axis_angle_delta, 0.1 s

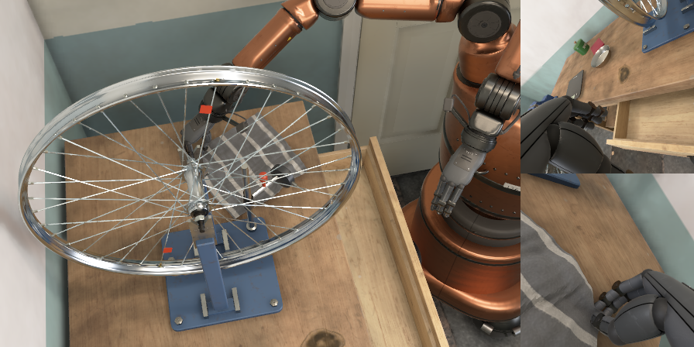R 527 -620 891, -1 0 -100, 87 -49 -1, 0, tips 14 35 102, 19 47 104, 5 46 104, -8 36 47. L 427 -42 1090, 0 0 -100, -100 0 0, 81, tips 13 10 103, 18 -89 104, 3 -89 105, -11 -90 102. Camera 1194 105 2245, -43 -35 -83, -57 82 -5

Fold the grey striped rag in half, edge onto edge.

right position: -0.2 0.0 0.0; rotation: 0.49 0.85 0.18 0.2; thumb: 0.1 0.9 -0.4; index: 0.0 -0.6 -0.2; middle: -0.1 -0.6 -0.2; ring: 0.0 0.0 0.0
left position: 0.0 0.0 0.0
